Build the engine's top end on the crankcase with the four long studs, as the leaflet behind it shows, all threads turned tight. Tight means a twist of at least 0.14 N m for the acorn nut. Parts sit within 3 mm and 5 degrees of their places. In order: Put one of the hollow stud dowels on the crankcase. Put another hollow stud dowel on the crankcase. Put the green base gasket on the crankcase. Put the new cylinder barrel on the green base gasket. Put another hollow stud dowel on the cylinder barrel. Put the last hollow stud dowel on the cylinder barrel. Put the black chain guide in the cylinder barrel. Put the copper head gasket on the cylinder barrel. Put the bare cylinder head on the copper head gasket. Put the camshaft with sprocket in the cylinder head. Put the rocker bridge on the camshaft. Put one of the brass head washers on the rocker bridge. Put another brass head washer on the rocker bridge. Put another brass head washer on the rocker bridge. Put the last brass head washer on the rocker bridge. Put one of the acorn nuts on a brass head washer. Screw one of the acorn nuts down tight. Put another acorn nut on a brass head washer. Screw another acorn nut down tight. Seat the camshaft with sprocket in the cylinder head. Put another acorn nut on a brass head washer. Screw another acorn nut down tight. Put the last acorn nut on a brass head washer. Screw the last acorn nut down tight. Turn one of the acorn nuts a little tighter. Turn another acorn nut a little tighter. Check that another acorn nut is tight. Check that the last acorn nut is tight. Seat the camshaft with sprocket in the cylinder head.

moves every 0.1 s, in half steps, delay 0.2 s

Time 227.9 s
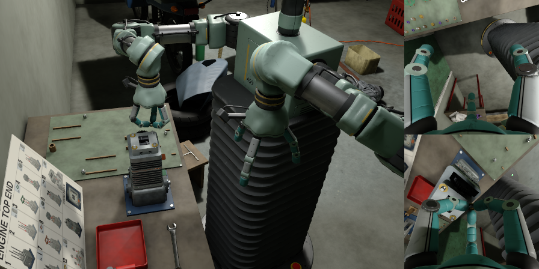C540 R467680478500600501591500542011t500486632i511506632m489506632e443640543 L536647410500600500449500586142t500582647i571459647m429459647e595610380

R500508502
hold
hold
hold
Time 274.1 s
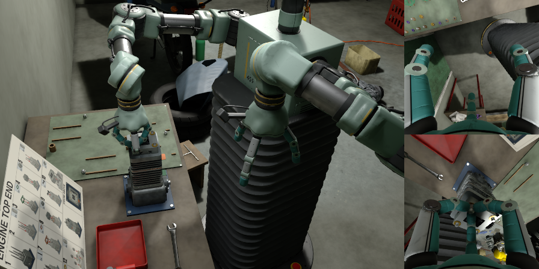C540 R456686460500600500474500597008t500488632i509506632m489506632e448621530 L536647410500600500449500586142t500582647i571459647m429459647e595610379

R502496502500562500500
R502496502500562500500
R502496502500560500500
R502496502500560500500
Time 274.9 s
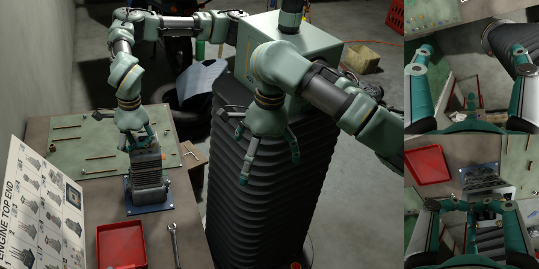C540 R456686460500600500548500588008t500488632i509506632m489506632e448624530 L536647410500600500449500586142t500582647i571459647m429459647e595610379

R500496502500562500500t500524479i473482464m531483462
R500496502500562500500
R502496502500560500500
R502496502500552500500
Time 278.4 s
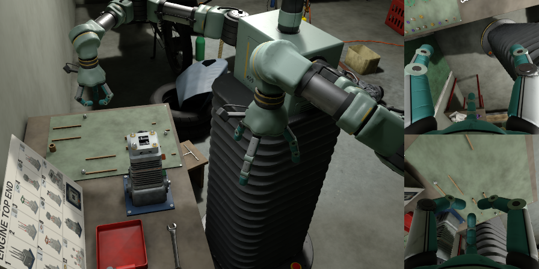C540 R412696529500600500574500568025t500480632i518510632m482510633e447630589 L535646410500600500448500586142t500582647i571459647m429459647e595610379

R435566608500480500500
R437572604500482502500
R438578600500482502500
R446586590502484502500
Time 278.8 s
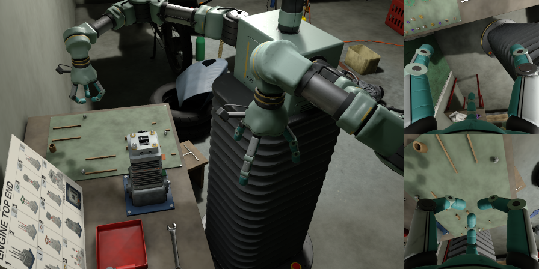C540 R399708549501600500564500577025t500480632i518510632m482510633e449636597 L535646410500600500448500586142t500582647i571459647m429459647e595610379

R452590579502486502500
R467586557502488502500
R479574537500492502500
R491554517
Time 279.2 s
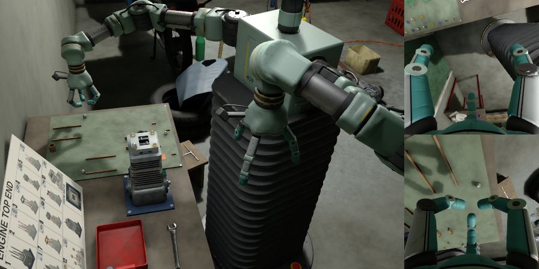C540 R389724565500600500556500583025t500480632i518510632m482510633e449644596 L535646410500600500448500586142t500582647i571459647m429459647e595610379

R499536506
R502518502
hold
R502500498
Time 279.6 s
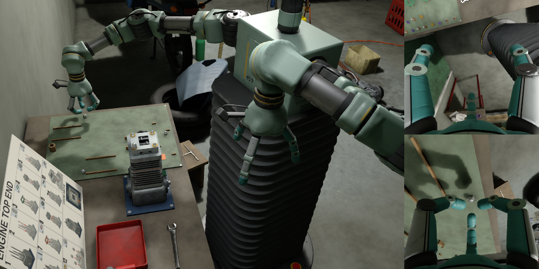C540 R387735569500600500554500584025t500480632i518510632m482510633e449651593 L535646410500600500449500586142t500582647i571459647m429459647e595610379

hold
hold
hold
hold
hold
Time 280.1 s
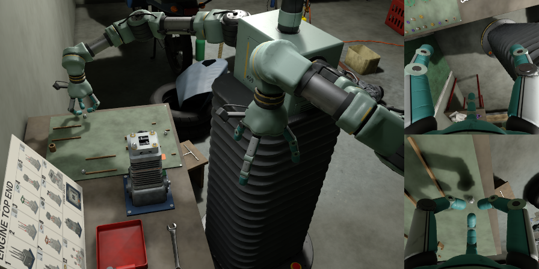C540 R386736569500600500554500584025t500480632i518510632m482510633e449651592 L535646410500600500448500586142t500582647i571459647m429459647e595610379

R504496499
R505494497
hold
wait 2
R502508500e497516493
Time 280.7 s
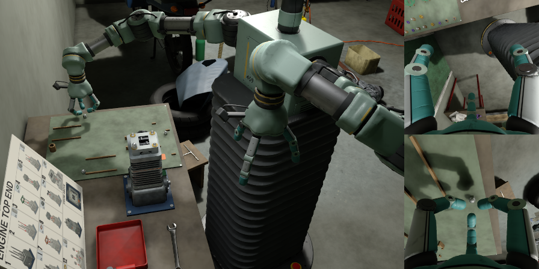C540 R387735568500600500554500584025t500480632i518510632m482510633e449651592 L535646410500600500449500586142t500582647i571459647m429459647e595610379

R502522500500502500500
R502532500
R500532500
R502526500
R504520501
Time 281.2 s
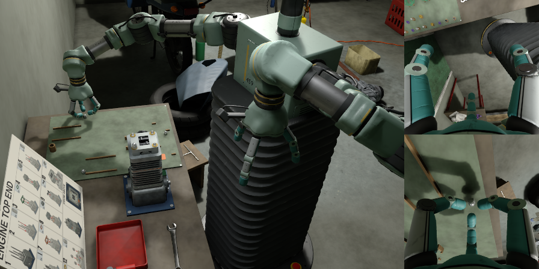C540 R387739568500600500555500584025t500480632i518510632m482510633e449654592 L535647410500600500449500586142t500582647i571459647m429459647e595611380

hold
hold
R502498500
hold
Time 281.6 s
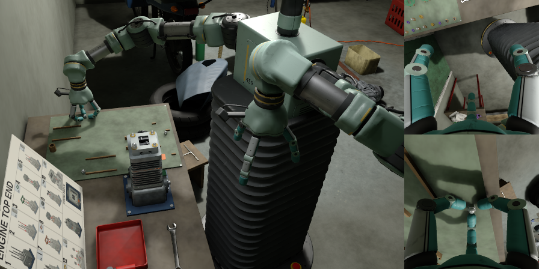C540 R386743568500600500555500584025t500480632i518510632m482510633e448657590 L535646410500600500449500586142t500582647i571459647m429459647e595611380

hold
Rt500504500i497498500m504498500
Rt500505500i496498500
Rt500505500i496498500m504498500
Rt500504500i496498500m504497500
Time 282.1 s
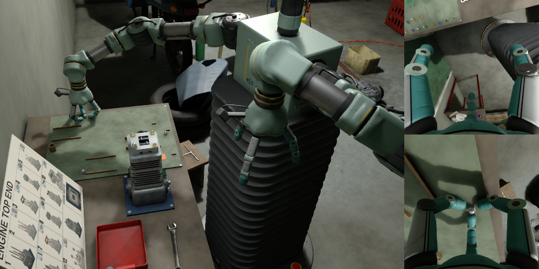C540 R386743568500600500555500584024t500480632i517510632m483510632e448657590 L535646410500600500449500586142t500582647i571459647m429459647e595611380

Rt500504500i496498500m504497500
Ri496498500m504497500
Rt500504500i496498500m504498500
Rt500501499i498499498m502499498
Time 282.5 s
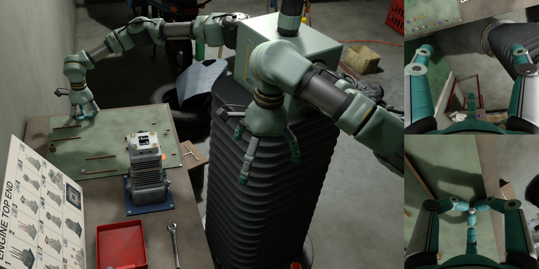C540 R386743568500600500555500584012t500486632i512507632m488507632e448657590 L535646410500600500449500586142t500582647i571459647m429459647e595611380

Rt500503497i494496495m506497495
Rt500506495i490494492m510494492
Rt500507495
R504498501
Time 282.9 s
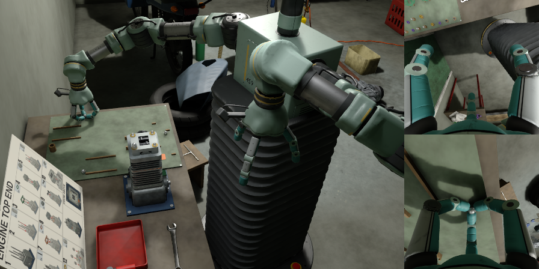C540 R386743568500600500555500584009t500488632i511506632m489506632e448657590 L535646410500600500449500586142t500582647i571459647m429459647e595611380

Rt500506496
hold
hold
R502498500
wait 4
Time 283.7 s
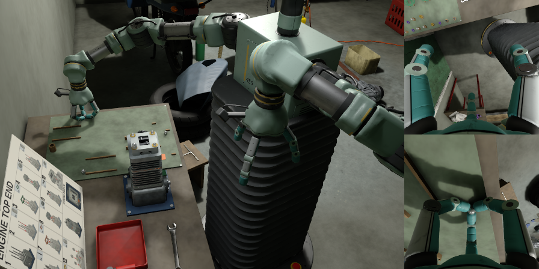C540 R386744568500600500555500584008t500488631i511506631m489506631e448657590 L535646410500600500449500586142t500582647i571459647m429459647e595611380

R502482500
R504464499
R512430488500494500500
R525404474500486500500
R543388453500476500500
R561388436500466500500
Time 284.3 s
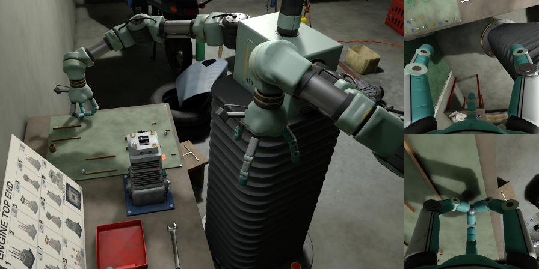C540 R387738568500600500554500584008t500488631i511506631m489506631e449654592 L535647410500600500448500586142t500582647i571459647m429459647e595611380

R574398420500458500500
R582408414500454498500
R585418406500450498500
R588422403500448498500
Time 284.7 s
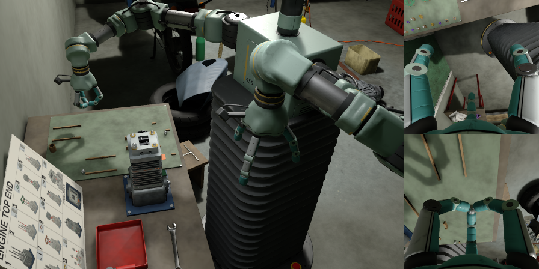C540 R396719557499600500537500593008t500488631i511506631m489506631e451642599 L536646410500600500448500586142t500582647i571459647m429459647e595611380

R590428401500446498500
R590432399500444498500
R592438399500444498500
R593442398498442500500
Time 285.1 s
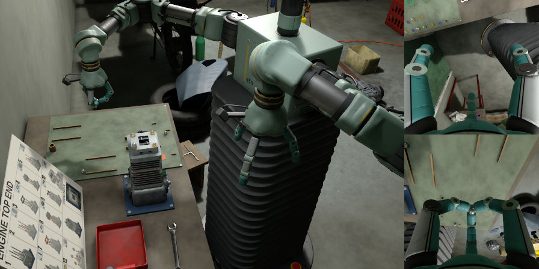C540 R412705540500600500505500600008t500488631i511506631m489506631e450635598 L535646410500600500449500586142t500582647i571459647m429459647e595611380

R595444398498442500500
R593446396498444500500
R595450396500446498500
R595454394500448498500
